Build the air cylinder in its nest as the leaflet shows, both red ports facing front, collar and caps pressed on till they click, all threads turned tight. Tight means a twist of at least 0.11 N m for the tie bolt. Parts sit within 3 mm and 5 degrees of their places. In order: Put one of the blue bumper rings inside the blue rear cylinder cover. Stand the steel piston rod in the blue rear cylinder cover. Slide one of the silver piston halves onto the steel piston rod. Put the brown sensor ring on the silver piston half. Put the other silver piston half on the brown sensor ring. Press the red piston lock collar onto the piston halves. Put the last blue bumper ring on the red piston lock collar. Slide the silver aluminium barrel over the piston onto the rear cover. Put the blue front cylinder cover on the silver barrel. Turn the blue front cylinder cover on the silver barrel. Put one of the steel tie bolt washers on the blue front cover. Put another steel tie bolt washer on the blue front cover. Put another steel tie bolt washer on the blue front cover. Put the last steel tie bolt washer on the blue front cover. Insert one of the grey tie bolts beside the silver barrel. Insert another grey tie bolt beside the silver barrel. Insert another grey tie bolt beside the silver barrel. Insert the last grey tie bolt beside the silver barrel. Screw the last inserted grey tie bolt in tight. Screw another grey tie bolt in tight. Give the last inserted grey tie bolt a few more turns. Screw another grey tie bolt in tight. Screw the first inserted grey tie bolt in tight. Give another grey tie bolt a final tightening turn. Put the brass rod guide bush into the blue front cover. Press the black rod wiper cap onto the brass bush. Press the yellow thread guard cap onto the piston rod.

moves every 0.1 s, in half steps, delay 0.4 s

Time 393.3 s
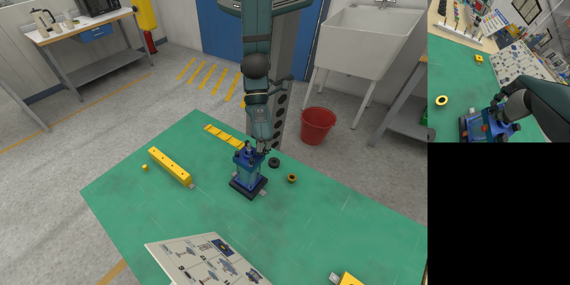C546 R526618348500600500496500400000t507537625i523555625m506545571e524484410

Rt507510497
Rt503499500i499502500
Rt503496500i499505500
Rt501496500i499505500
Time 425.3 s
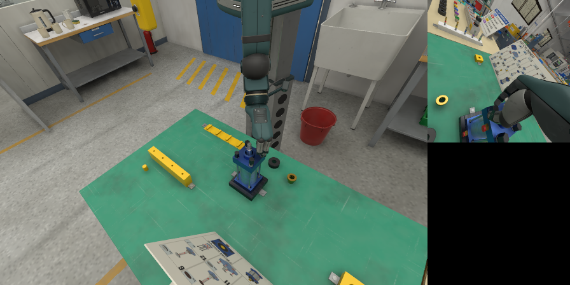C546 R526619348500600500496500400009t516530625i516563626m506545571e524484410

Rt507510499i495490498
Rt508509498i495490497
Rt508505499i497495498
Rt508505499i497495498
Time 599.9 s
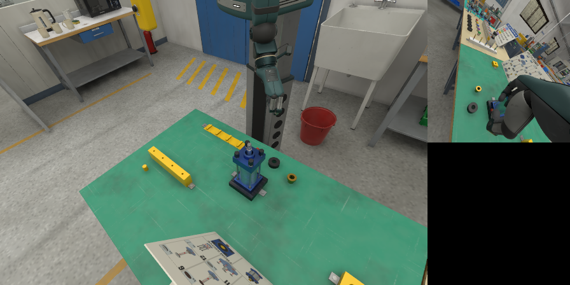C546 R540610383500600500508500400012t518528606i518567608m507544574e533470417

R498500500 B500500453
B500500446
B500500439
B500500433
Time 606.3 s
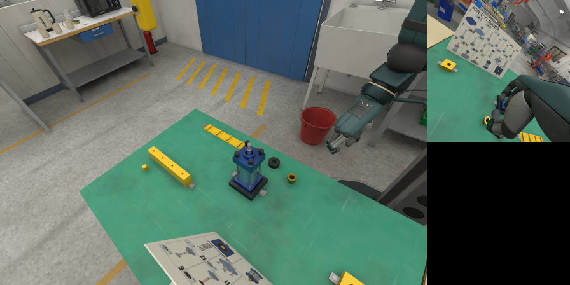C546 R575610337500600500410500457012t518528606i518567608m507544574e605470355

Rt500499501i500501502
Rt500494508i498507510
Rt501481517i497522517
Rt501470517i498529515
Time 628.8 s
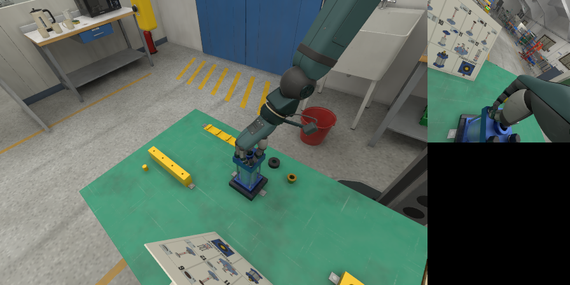C546 R517618339500600500404500472002t515534624i516557626m507544571e591493364

R500500500t487505500i511495500
Rt490507500i509494500
Rt498509500i503492499
Rt507512498i496488496
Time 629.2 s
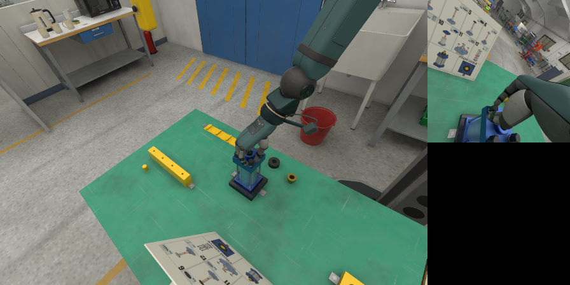C546 R517618339500600500404500472008t516530624i516562626m507544571e591493364

Rt512515497i493484495
Rt513509498i494489496
hold
Rt513510497
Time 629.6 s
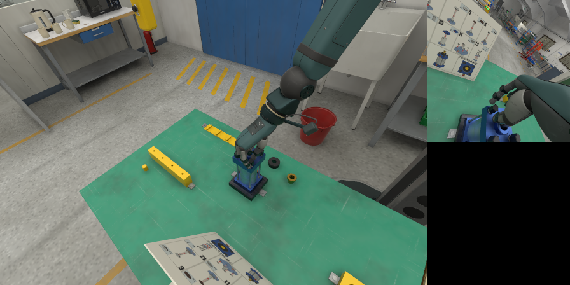C546 R517618339500600500404500472000t504535624i528556626m507544571e591493364

Rt512512496
Rt512513495i496487494
Rt511514494i496486493
Rt511515494
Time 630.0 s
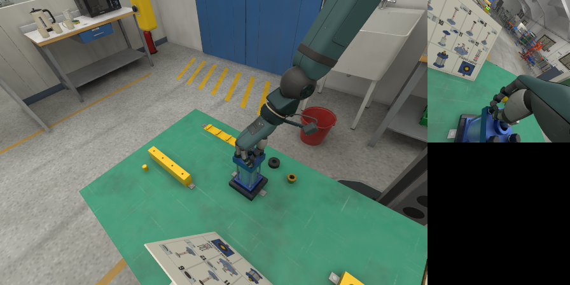C546 R517618339500600500404500472000t507537624i524554626m507544571e591493364

Rt510517494
Ri500484494
Rt503499500i498501500
Rt502496500i498504500
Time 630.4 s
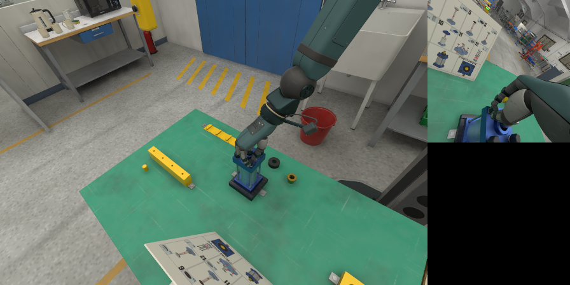C546 R517618339500600500404500472000t511535624i520556626m507544571e591493364

Rt501495500i499505500
Rt498497499i502503499
Rt493499500i507501500
Rt489503500i511497500
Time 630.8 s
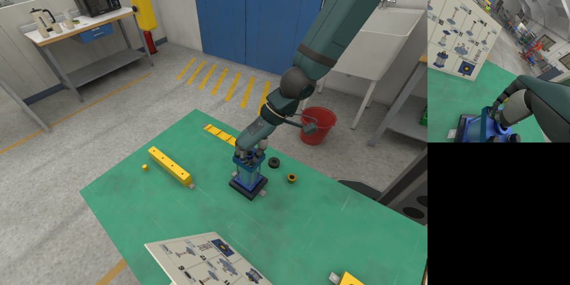C546 R517618339500600500404500472002t515534624i516558626m507544571e591493364

Rt488506500i510495500
Rt494508499i505493499
Rt503511499i498489498
Rt511515498i494485496
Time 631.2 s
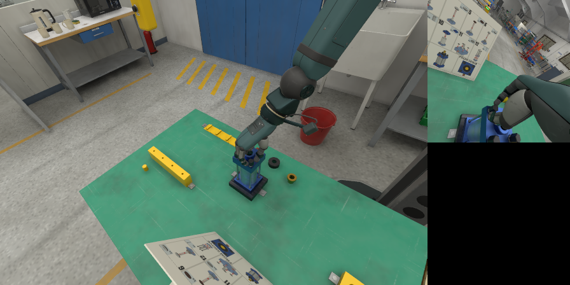C546 R517618339500600500404500472008t513530624i518562625m507544571e591493364

Rt512515497i494485495
Rt513509498i496489496
Ri496489495
Rt513510497i495489495
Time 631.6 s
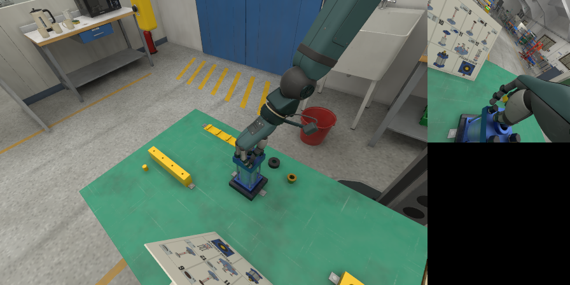C546 R517618339500600500404500472000t504535624i527556625m507544571e591493364

Rt512512496i495488494
Rt512513495
Rt511515494
Ri498485493
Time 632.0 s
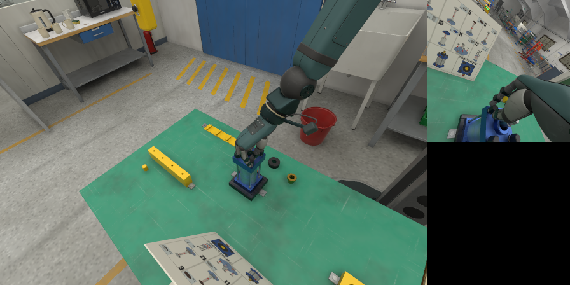C546 R517618339500600500404500472000t507538624i525553626m507544571e591493364

hold
Rt510517494
Rt505497500i497503500
Rt505494500i497506500
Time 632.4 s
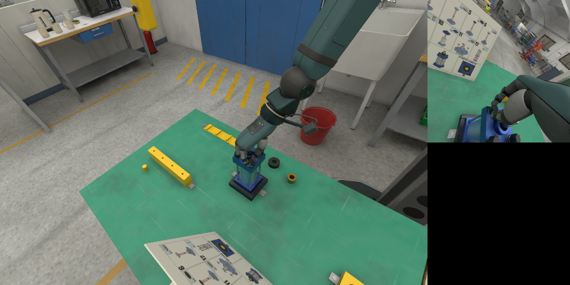C546 R517618339500600500404500472000t510536624i521556626m507544571e591493364

Rt502495500i498505500
Rt495497500i504502500
Rt489502500i509498500
Rt487505500i511495500
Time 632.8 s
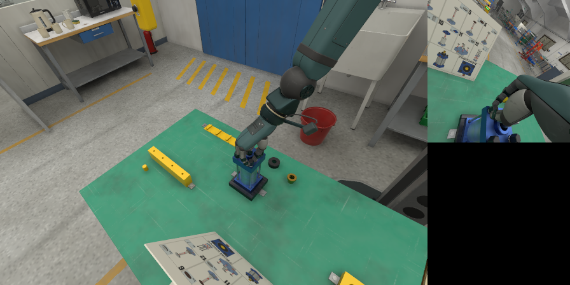C546 R517618339500600500404500472002t513534624i518558626m507544571e591493364

Rt492507500i508494500
Rt500509499i501491499
Rt509513498i495487496
Rt512516496i493484494
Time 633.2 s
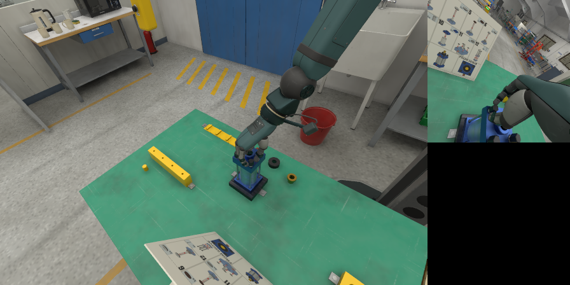C546 R517618339500600500404500472009t513529624i518562626m507544571e591493364

Rt513509498i494489496
Rt513509498
Rt513510497i496489495
Ri497487494
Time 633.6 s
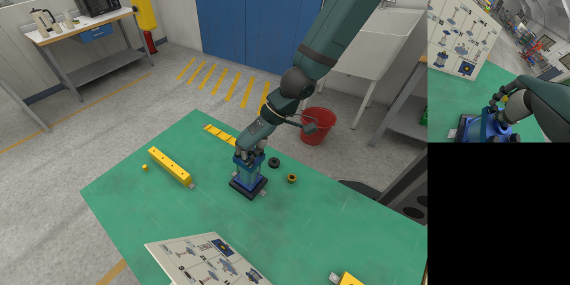C546 R517618339500600500404500472000t505538624i526553625m507544571e591493364

Rt510514495
Rt510515494i497485494
Rt509516493i497485493
R502500500i498484493
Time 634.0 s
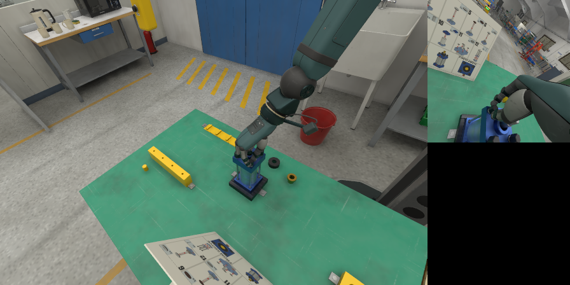C546 R517618339500600500404500472000t510536625i522556626m507544571e591493364

Rt508517493
Rt501499500i499502500
Rt501496500i500505500
Rt500495500
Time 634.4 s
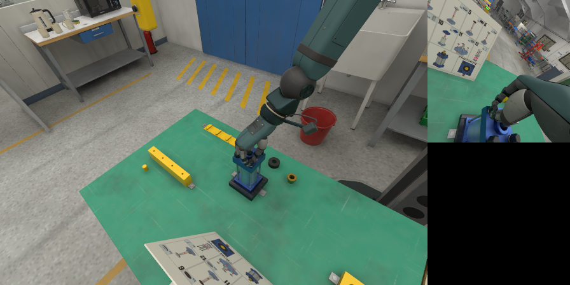C546 R517618339500600500404500472001t513534624i519557626m507544571e591493364

Rt496496500i503503500
Rt491500500i507500500
R500500502t488504500i511496500
Rt489506500i510494500
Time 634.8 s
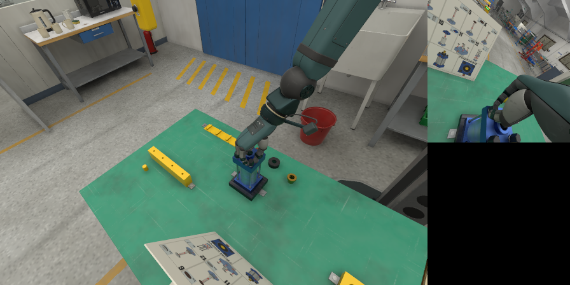C546 R517618339500600500404500472004t516533624i515560626m507544571e591493364

Rt496508499i504492499
Rt505512498i497488497
Rt511516497i493484495
Rt514509499i494488496
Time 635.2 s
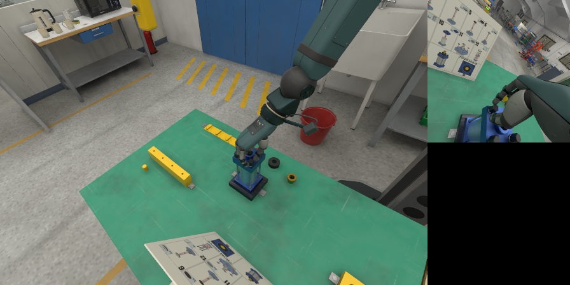C546 R517618339500600500404500472007t508531624i523561626m507544571e591493364

hold
Rt513509497i496489495
Rt512511496i496488494
Rt512513495i496487494
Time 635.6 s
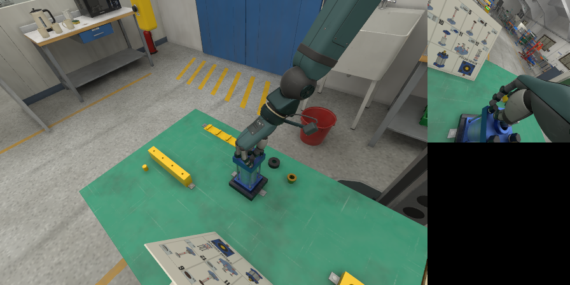C546 R517618339500600500404500472000t506539624i526553625m507544571e591493364

Rt511514495
Rt510515494i497485493
hold
Rt509516493
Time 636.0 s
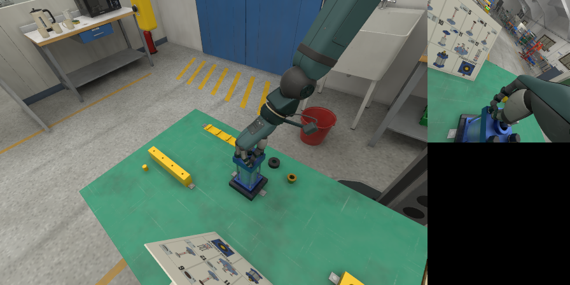C546 R517618339500600500404500472000t509537624i523555626m507544571e591493364

Rt503499500i498500500
Rt502496500i498503500
Rt502495500i499505500
R500500500t499496500i501503500
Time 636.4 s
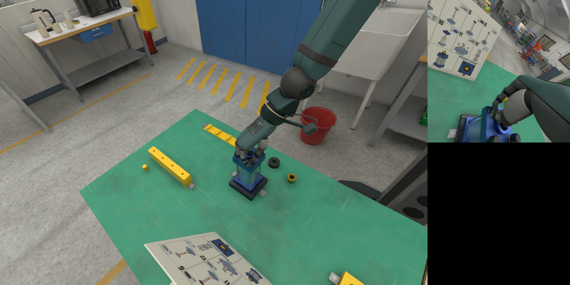C546 R517618339500600500404500472001t513535624i518558626m507544571e591493364

Rt494498500i506501500
Rt489503500i510497500
Rt488506500i511495500
Rt493507499i507493499
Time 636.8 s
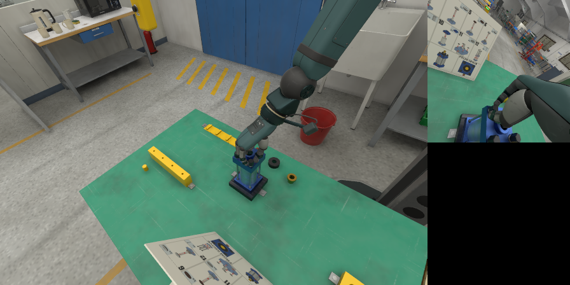C546 R517618339500600500404500472006t516532624i515561626m507544571e591493364

Rt502510499i500490498
Rt509514498i494486496
Rt512515497i493484494
Rt513509498i495489496
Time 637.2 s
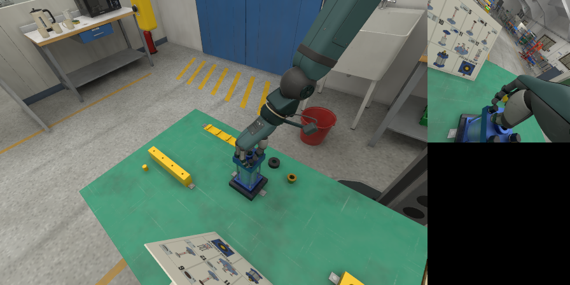C546 R517619339500600500404500472005t506532624i525560626m507544571e591493364

hold
Rt513510497i495489495
Rt512512496i495488494
Rt511513495
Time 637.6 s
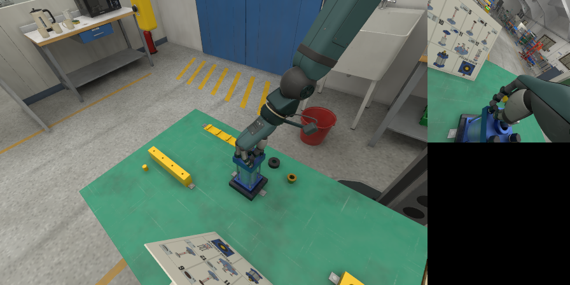C546 R517618339500600500404500472000t506539624i525553625m507544571e591493364

Rt511515494
Ri498485494
Rt510516494
hold
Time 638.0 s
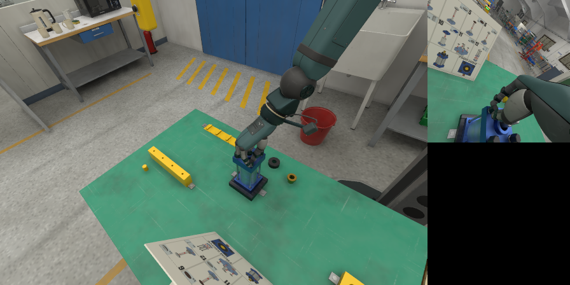C546 R517618339500600500404500472000t509536624i523555626m507544571e591493364

Rt504497500i496503500
Rt504494500i496505500
Rt502495500i497505500
Rt497497500i503503500
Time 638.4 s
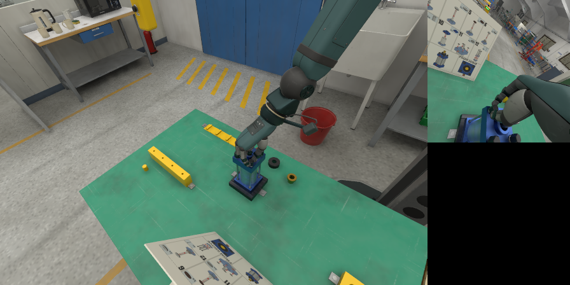C546 R517619339500600500404500472000t512535624i520557626m507544571e591493364

Rt491501500i509499500
Rt488505500i511496500
Rt490507499i508494499
Rt498509499i502492498
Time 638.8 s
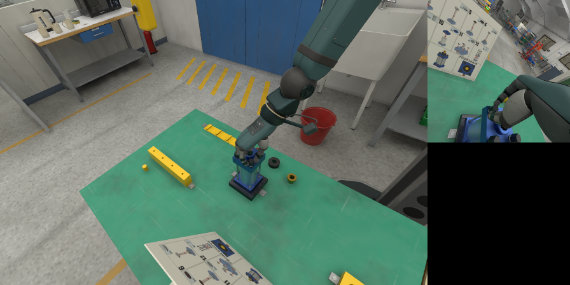C546 R517619339500600500404500472006t515531624i516560626m507544571e591493364

Rt507512498i496488496
Rt512515497i494484495
Rt514509499i495489497
Rt513509498i495489496
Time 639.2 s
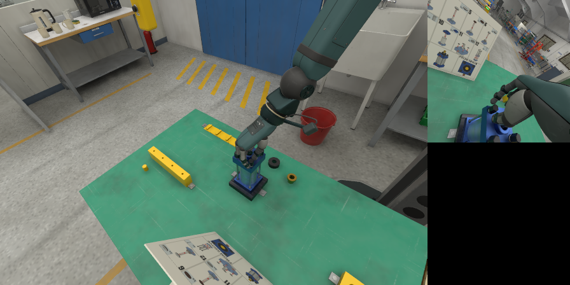C546 R517619339500600500404500472003t504533624i527559626m507544571e591493364

Rt512510497i495489495
Rt511512496
Rt511514495i497487494
Rt510515494i497486493
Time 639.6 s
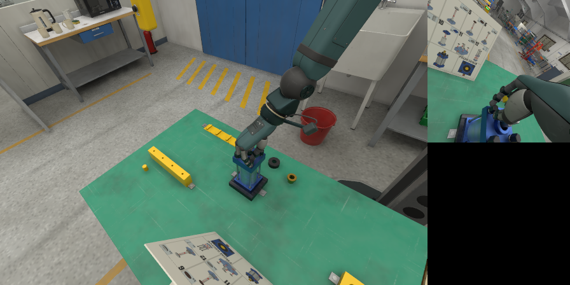C546 R517618339500600500404500472000t507538624i525553626m507544571e591493364

Rt510516494i497485493
hold
Rt508517494i500484494
R502500500t502499499i499501500
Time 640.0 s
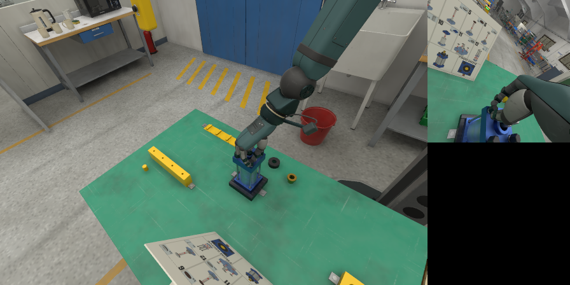C546 R517618339500600500404500472000t511535625i522556626m507544571e591493364

Rt501496499i499504500
R500500500t501495500i499505500
Rt497496500i501503500
Rt492499500i506500500
